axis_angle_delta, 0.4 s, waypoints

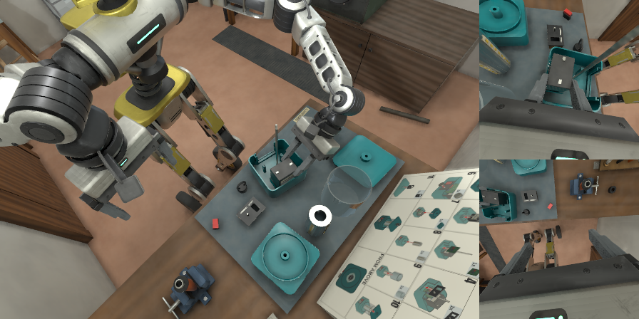R 374 -279 325, 0 0 -100, 0 -100 0, 110. L 514 -8 89, -27 -62 -74, -92 40 0, 43. Base. Camera 648 -292 707, -37 32 -87, 81 57 -14

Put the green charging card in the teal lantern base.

right position: 0.0 0.0 0.0
left position: 0.0 0.0 -0.1; gripper: 5.6
base: 0.0 0.0 0.0
